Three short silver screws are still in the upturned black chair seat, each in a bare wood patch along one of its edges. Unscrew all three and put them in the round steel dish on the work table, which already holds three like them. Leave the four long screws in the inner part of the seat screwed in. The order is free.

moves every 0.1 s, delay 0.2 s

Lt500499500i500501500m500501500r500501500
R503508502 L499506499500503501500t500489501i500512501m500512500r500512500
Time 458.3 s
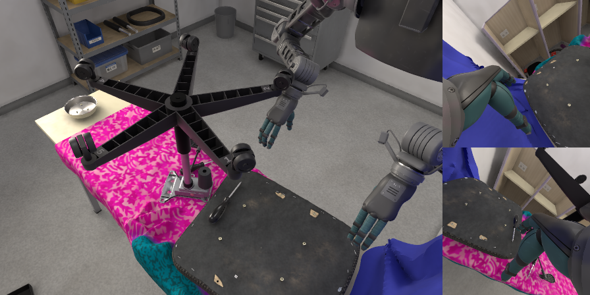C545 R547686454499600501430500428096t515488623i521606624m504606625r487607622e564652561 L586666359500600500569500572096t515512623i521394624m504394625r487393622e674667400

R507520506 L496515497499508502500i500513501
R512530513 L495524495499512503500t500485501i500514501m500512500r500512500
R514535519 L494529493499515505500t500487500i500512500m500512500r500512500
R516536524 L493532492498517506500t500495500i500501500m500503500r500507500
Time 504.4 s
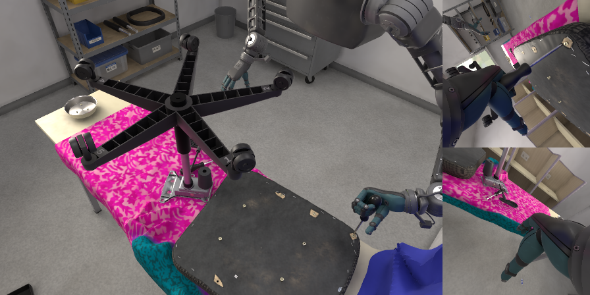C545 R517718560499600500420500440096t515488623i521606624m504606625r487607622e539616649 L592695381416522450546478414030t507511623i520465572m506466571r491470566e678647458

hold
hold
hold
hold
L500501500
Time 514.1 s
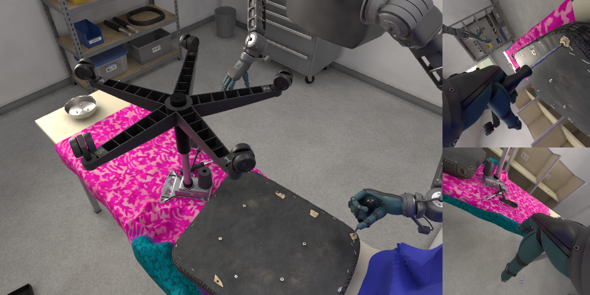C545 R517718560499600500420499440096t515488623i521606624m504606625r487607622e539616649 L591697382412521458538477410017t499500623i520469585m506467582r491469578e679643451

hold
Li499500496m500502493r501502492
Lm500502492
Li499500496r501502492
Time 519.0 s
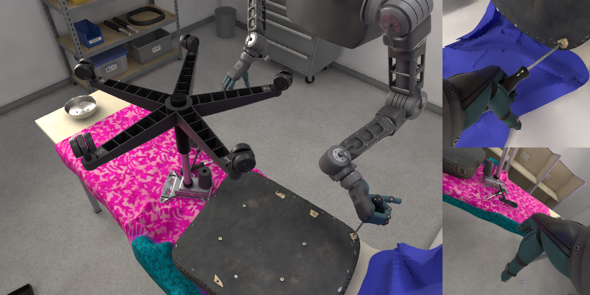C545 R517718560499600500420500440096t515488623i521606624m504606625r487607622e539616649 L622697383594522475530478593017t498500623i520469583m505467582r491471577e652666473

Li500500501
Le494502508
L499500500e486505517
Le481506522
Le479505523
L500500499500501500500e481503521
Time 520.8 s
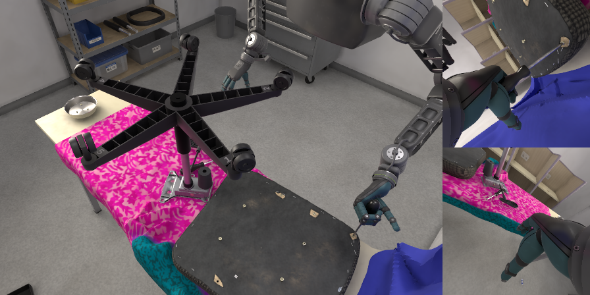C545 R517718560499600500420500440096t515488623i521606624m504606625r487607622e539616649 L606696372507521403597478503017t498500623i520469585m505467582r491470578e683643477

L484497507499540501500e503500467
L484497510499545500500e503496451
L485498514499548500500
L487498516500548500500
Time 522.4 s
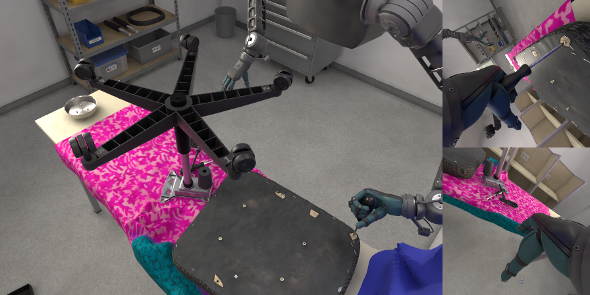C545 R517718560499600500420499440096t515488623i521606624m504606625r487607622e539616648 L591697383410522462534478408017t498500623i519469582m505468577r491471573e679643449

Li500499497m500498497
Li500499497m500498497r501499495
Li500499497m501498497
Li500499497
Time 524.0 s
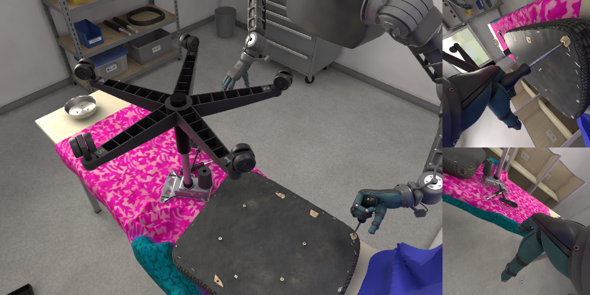C545 R517718560499600500420500440096t515488623i521606624m504606625r487607622e539616648 L595696376438522425571477434019t498500623i520465573m506467572r492471567e681645467

L516504496500464501500
L516503498500463500500
L516503500499463499500e502499498
L516503502499464500500e485516511
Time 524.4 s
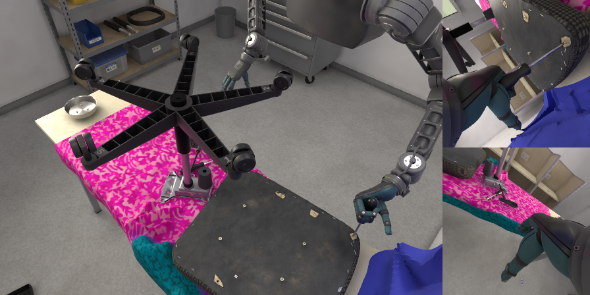C545 R517718560499600500420499440096t515488623i521606624m504606625r487607622e539616648 L602696372483522404595478478019t498500623i519465573m506467572r492471567e681645479

L514504505499464500500e471529521
L514504506499464499500
L514504508499464499500e458534517
L512504511499463499500e464529500
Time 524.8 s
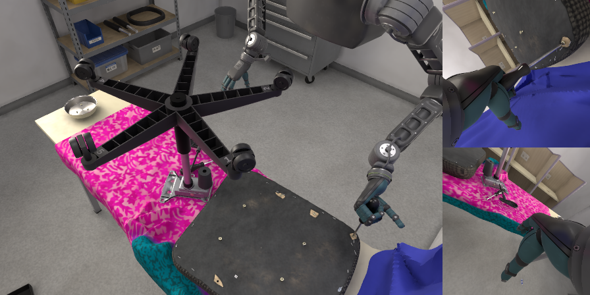C545 R517718560499600500420499440096t515488623i521606624m504606625r487607622e539616648 L611696372533522408593478529019t498500623i520465572m506466572r492471567e679647479

L511504512499463499500e466526488
L510504512500464498500e464524483
L509504514500464498500e464521477
L507504515500463498500e462519475
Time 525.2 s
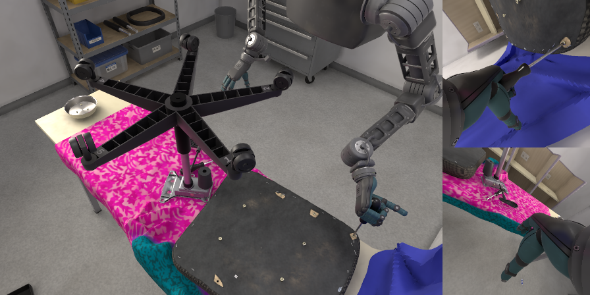C545 R517719560499600500420499440096t515488623i521606624m504606625r487607622e539616649 L619696377575523438566478572019t498500623i519465573m506466572r492471567e665659480

L505503515500466498500e465515474
L501503510500479498500e478509482
hold
L501503502
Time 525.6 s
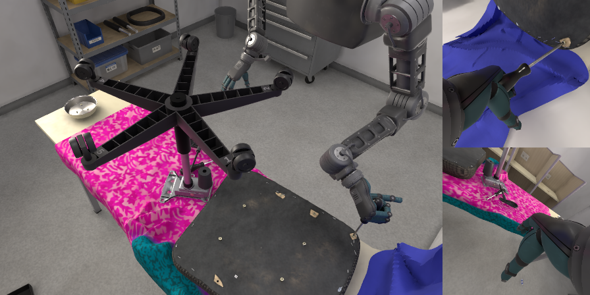C545 R517718560499600500420499440096t515488623i521606624m504606625r487607622e539616648 L623696384595524482523478595019t498500623i519465573m506466572r492471567e651666471

hold
Li500501504m500500506r500500506
Lm500498508r500499508
Li500500504m500498508r500498508
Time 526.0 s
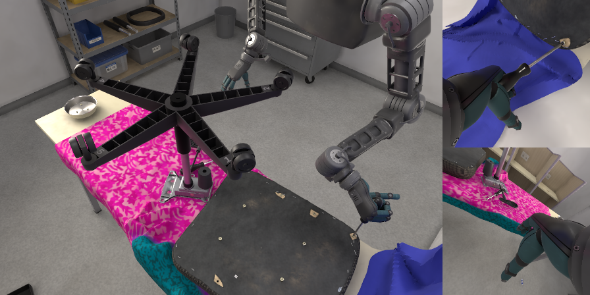C545 R517718560499600500420499440096t515488623i521606624m504606625r487607622e539616649 L623696386596523488517478596019t498500623i519465573m506466572r492471567e649667469

Li501501504m500499506r500498507
Li500501503m500502502r500501503
Lm500503501r500502502
Li499501503m500502501
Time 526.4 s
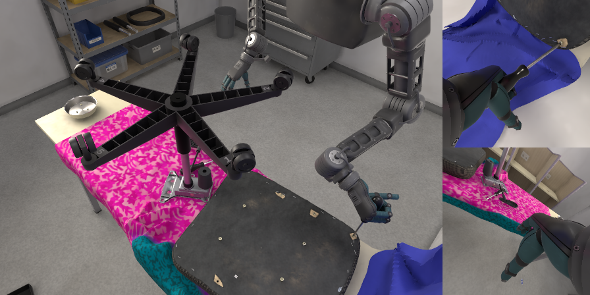C545 R517718560499600500420500440096t515488623i521606624m504606625r487607622e539616649 L623697386597522488517477596019t498500623i520466578m506465580r492470576e649667469

Lm500501501
Li500501503
Li500501503r499499500
Lm500499500r499498500
Li500501502
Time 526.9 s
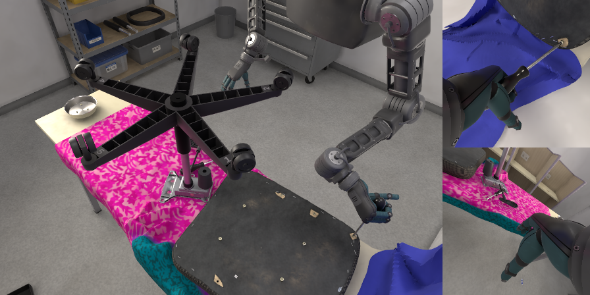C545 R517718560499600500420500440096t515488623i521606624m504606625r487607622e539616649 L623697386597522488517477596017t498500623i519468584m506468582r491471578e649667469

Lr500499500
hold
L499500500e490504511
Le481506522
Le477506526
Le476505525
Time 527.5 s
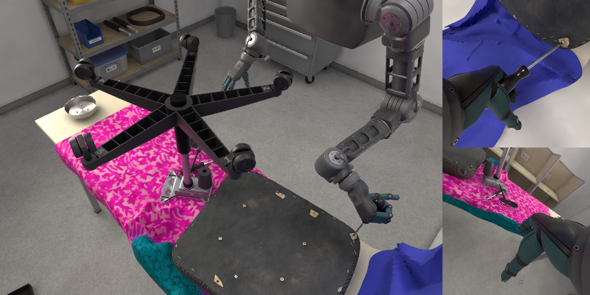C545 R517718560499600500420499440096t515488623i521606624m504606625r487607622e539616649 L623697386597522488517477596017t498500623i519469585m506467582r491470578e647668471

L500500499e475504524
L499500500e474502523
L498500496499510500500e504497513
L497500488499527500500e556486494
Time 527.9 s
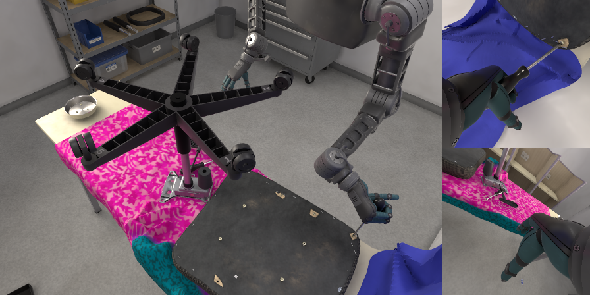C545 R517718560499600500420499440096t515488623i521606624m504606625r487607622e539616649 L623697386597522489516477596017t498500623i519469585m506467582r491470578e637670481

L496499484499540499500e583475486
L492500484500544499500e580466486
L487501487500545500500
L485501489500545501500
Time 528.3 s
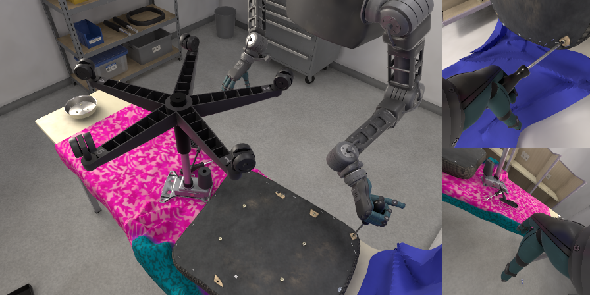C545 R517719560499600500420500440096t515488623i521606624m504606625r487607622e539616648 L621696380588521457547478586017t498500623i519469585m506467582r491470578e653665482

L484500491500545500500
L482499493500545500500
L484500496501538501500
L490501500501525500500e513483493
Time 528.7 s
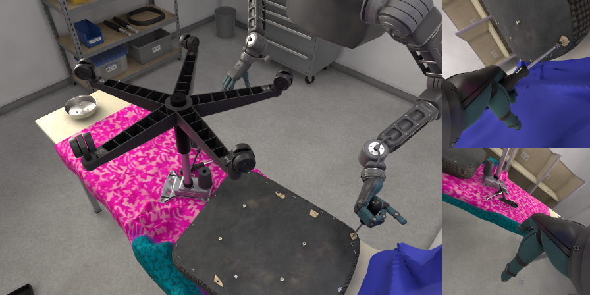C545 R517718560499600500420500440096t515488623i521606624m504606625r487607622e539616648 L611696372537520409592477532017t498500623i519469585m506467582r491470578e679647474

L492501501500517500500e504496502
L492499500500514501500e494509517
L494499499500513500500e478525536
L494500501500512500500e458539551
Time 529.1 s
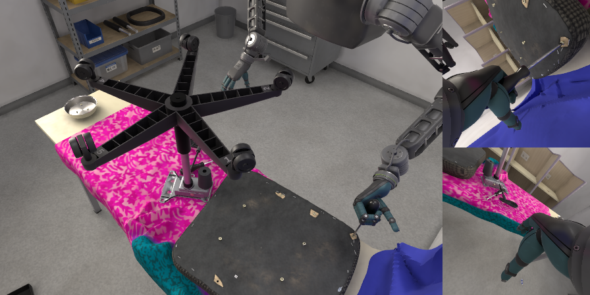C545 R517718560499600500420499440096t515488623i521606624m504606625r487607622e539616649 L605696372502521402597477497017t498500623i519469585m506467582r491470578e687639471

L493501503500512500500e460533538
L491502504501520500500e481516507
L487499504500533500500e502503477
L485497507499541501500
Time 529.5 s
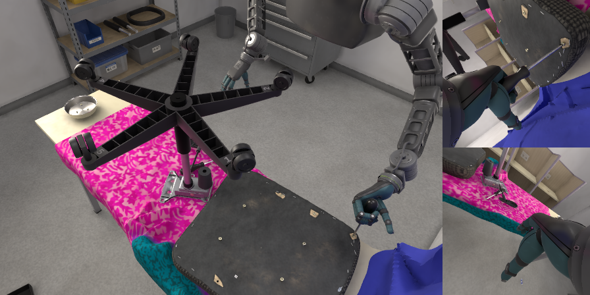C545 R517718561499600500420499440096t515488623i521606624m504606625r487607622e539616648 L602697373484522404595477479017t498500623i519469585m506467582r491470578e673651487

L484497510499544501500
L486498513500545500500
L489498515500545500500
L493498512500535500500
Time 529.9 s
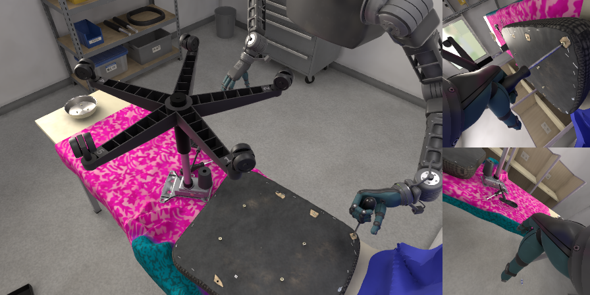C545 R517718560499600500420499440096t515488623i521606624m504606625r487607622e539616649 L595697376439521424573477435017t498500623i519469585m506467582r491470578e675651473

L497499506500518500500
hold
hold
hold
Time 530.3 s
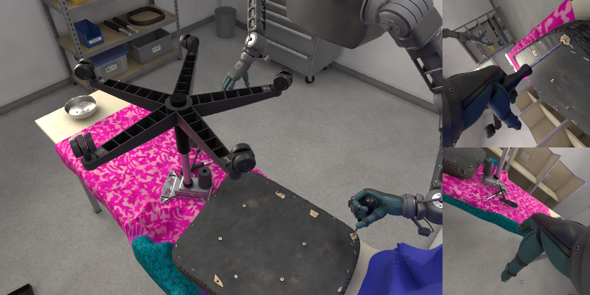C545 R517718560499600500420499440096t515488623i521606624m504606625r487607622e539616649 L591696383410521462534477409017t498500623i519469585m506467582r491470578e676648453

Li500499497m500499496r500499496
Li500500496m500502492r500502492
Li500500496m500502492r500502492
Li500500496m500501493r500501493
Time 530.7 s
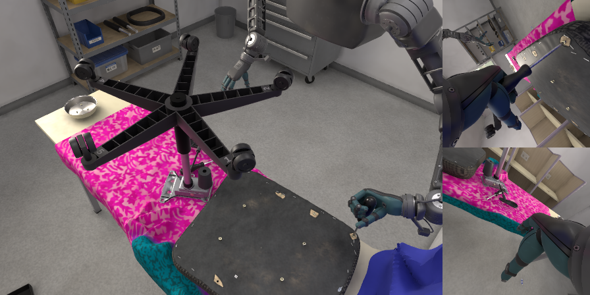C545 R517718560499600500420500440096t515488623i521606624m504606625r487607622e539616649 L591696383410521462534478409017t498500623i519469585m506466581r491470577e676648453

Li500500496m500499496r500500495
Li500499497m500498497r501499495
Li500499497m500498497r501499495
Li500499497m500499496r501499495
Li500499497r500499495
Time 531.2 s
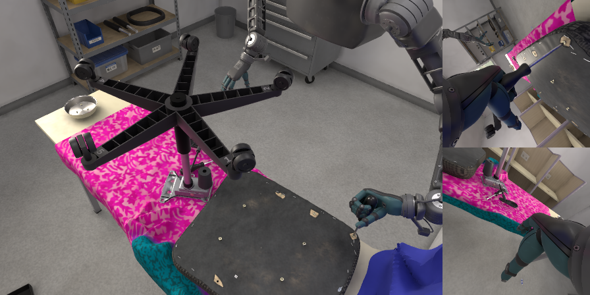C545 R517718560499600500420500440096t515488623i521606624m504606625r487607622e539616649 L591697383410522462534478409017t498500623i519468578m506467572r491471568e676648453

Li500499497
Li500498497
hold
L500500499500497500500
L502501494500485500500i500498497
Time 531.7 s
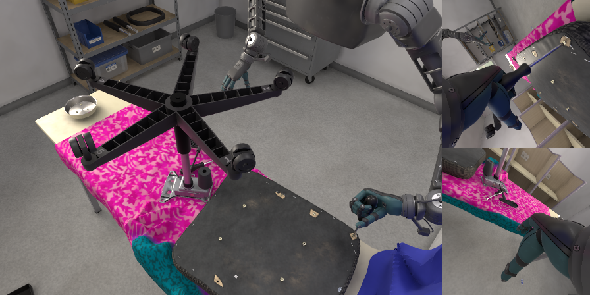C545 R517718560499600500420500440096t515488623i521606624m504606625r487607622e539616649 L591697383410522462534478409018t498500623i519466573m506467571r492471567e676648453

L505502490500473500500
L508502489500466500500
L510502489500464500500
L512502490500464500500e492507549
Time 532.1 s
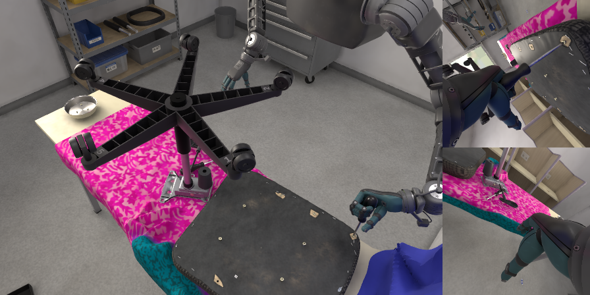C545 R517718560499600500420500440096t515488623i521606624m504606625r487607622e539616649 L592697379424522439556477421019t498500623i519465572m506467571r491471567e676649461

L513503492500464500500
L514503494500464500500
L515504495500465500500
L512503498499473500500
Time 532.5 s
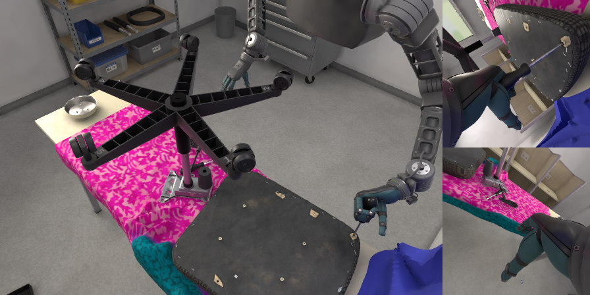C545 R517718560499600500420500440096t515488623i521606624m504606625r487607622e539616648 L599696373464523409588477459019t498500623i519465572m505467571r491471567e675651480

L507500499498482501500e529474473
L507501501498485500500e528471460
L507503501499485499500e514483471
L506503501499485499500
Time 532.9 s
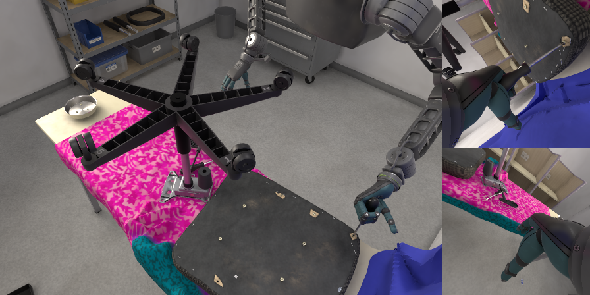C545 R517719560499600500420500440096t515488623i521606624m504606625r487607622e539616648 L605696371497522402597478492019t498500623i519465572m505467571r491471567e683642477

L509503502499480499500
L513503503499472499500
L514504505499466499500
L513504507500464499500
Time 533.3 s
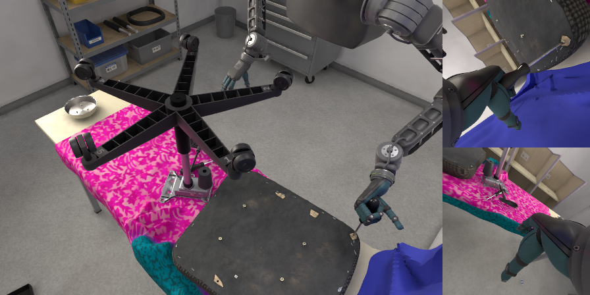C545 R517718560499600500420499440096t515488623i521606624m504606625r487607622e539616649 L609696372523522405596478518019t498500623i519465572m505467571r491471567e687638469

L512504509500464499500e455540521
L512504511500464499500e450538517
L510504513500464498500e452533503
L508504514500464498500e456527490
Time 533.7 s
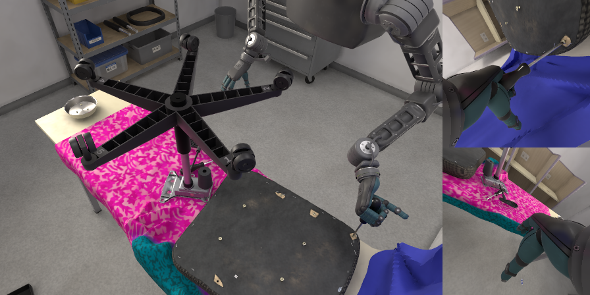C545 R517718560499600500420499440096t515488623i521606624m504606625r487607622e539616648 L617696375567523429574478563019t498500623i519465572m505467571r491471567e673653477

L507503514499464498500e461521478
L506503515499464498500e463518473
L503503512500474498500e471512480
L500503506500488498500
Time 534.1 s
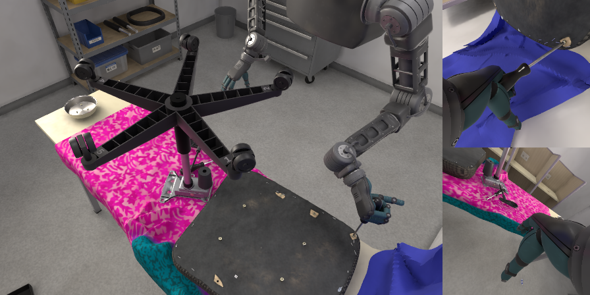C545 R517718560499600500420499440096t515488623i521606624m504606625r487607622e539616648 L622696381591523466539478590019t498500623i519465572m505467571r491471567e655664474

L500503503500496498500
hold
Li500501502m500501503r500501502
Li500501504m500499507r500499507
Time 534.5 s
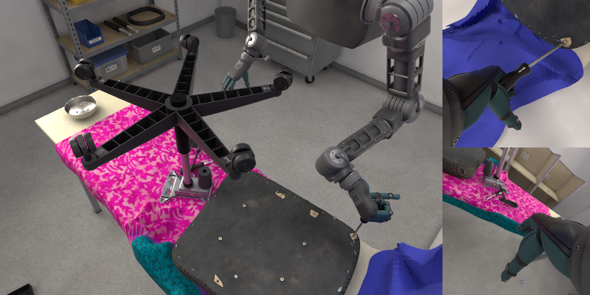C545 R517718560499600500420500440096t515488623i521606624m504606625r487607622e539616648 L623696385597523488517478596019t498500623i519465572m505467571r491471567e648667470

Lm500498508r500499508
Li501500504m500498508r500498508
Li500501504m500501504r500499506
Lm500503502r500501503
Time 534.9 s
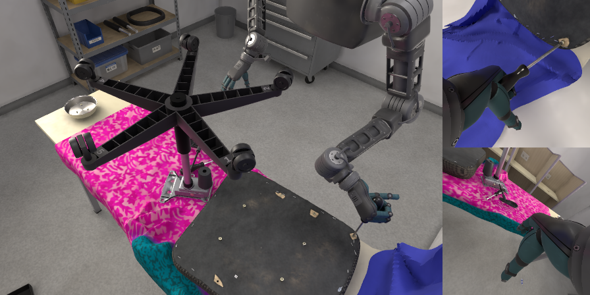C545 R517718560499600500420500440096t515488623i521606624m504606625r487607622e539616648 L623697386597522489516478596019t498500623i519466576m505466578r491470574e648667470

Li500502502
Li500502502
Li500501502m500500501
Li500501503m500499500r500499500
Li500501503
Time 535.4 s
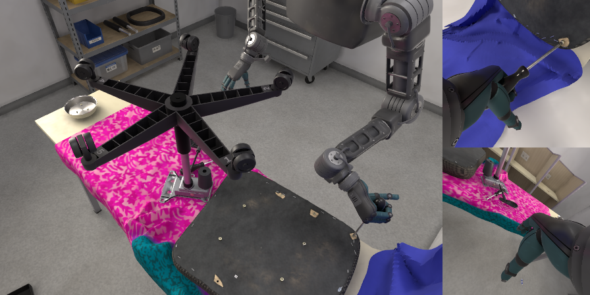C545 R517718560499600500420500440096t515488623i521606624m504606625r487607622e539616649 L623697386597521489516478596017t498500623i519468582m505468582r491471578e648667469

Li500501503m500499500
hold
Li500500501
L499500500e494502507
Le485505518
Le479506525
Le477505525
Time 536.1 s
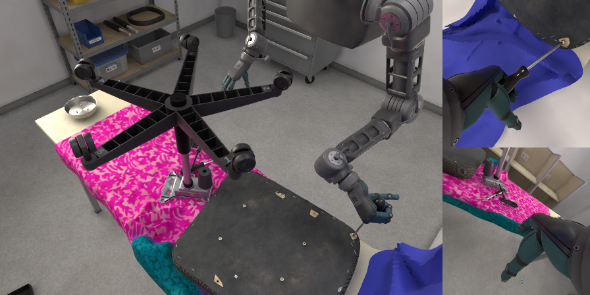C545 R517718560499600500420500440096t515488623i521606624m504606625r487607622e539616648 L623697385597521489516478596017t498500623i519469585m505467582r491470578e647668470

L500500500500501500500e476504524
Le475503523
L499500498500504500500e486500519
L497499491500520500500e535491502
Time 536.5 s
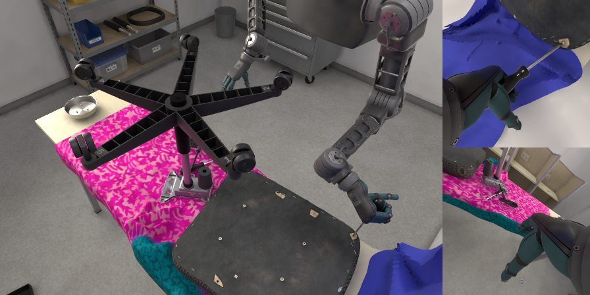C545 R517718560499600500420499440096t515488623i521606624m504606625r487607622e539616649 L623697386597521489516478596017t498500623i519469585m505467582r491470578e637670481

L496499486500536500500e576479489
L495500485500543499500e584470488
L489501486500545500500e575463487
L484501488500545501500e568457482
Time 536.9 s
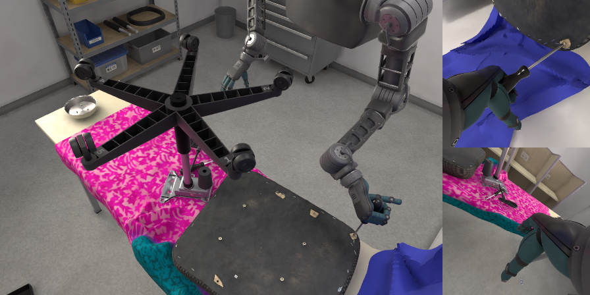C545 R516718560499600500420499440096t515488623i521606624m504606625r487607622e539616649 L621696382593521470534478591017t498500623i519469585m505467582r491470578e649666483

L485500490500545501500e560452475
L484500492500545501500e549453473
L482500495500542500500e534462479
L486501499501530500500e518478490
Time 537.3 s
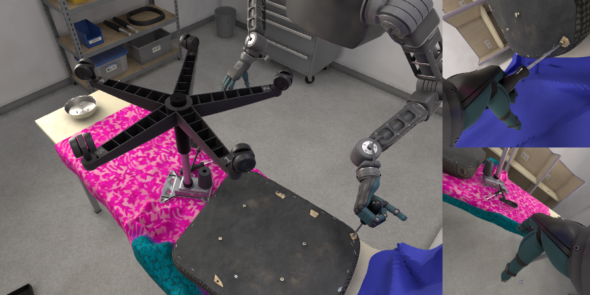C545 R517718560499600500420500440096t515488623i521606624m504606625r487607622e539616649 L614696374549521416586477545017t498500623i519469585m505467582r491470578e677649476

L492501501501519500500e506492501
L494500501500514501500e498503510
L494499500500512501500e490513521
L493498499499512501500e472530539
